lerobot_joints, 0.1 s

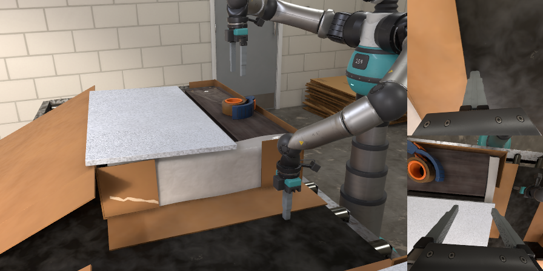R joints 110 43 -96 93 -75 97 -130, 430 -170 423, 0 0 -100, 0 100 0, 80. L joints 64 32 -106 79 71 -58 56, 398 139 33, 0 0 -100, 0 100 0, 0. Torso joints 292. Camera 866 943 647, -25 -90 -36, -96 28 -4
{"right_j1.pos": 109.9, "right_j2.pos": 43.0, "right_j3.pos": -95.9, "right_j4.pos": 93.2, "right_j5.pos": -75.0, "right_j6.pos": 96.9, "right_j7.pos": -129.6, "right_grip.pos": 100, "left_j1.pos": 64.0, "left_j2.pos": 31.7, "left_j3.pos": -106.2, "left_j4.pos": 79.0, "left_j5.pos": 71.2, "left_j6.pos": -57.7, "left_j7.pos": 56.0, "left_grip.pos": 0, "t1.pos": 291.5}

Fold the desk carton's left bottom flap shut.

{"right_j1.pos": 109.9, "right_j2.pos": 43.0, "right_j3.pos": -95.9, "right_j4.pos": 93.1, "right_j5.pos": -75.0, "right_j6.pos": 96.9, "right_j7.pos": -129.6, "right_grip.pos": 100, "left_j1.pos": 64.0, "left_j2.pos": 31.5, "left_j3.pos": -106.2, "left_j4.pos": 78.8, "left_j5.pos": 71.2, "left_j6.pos": -57.7, "left_j7.pos": 55.9, "left_grip.pos": 0, "t1.pos": 291.6}
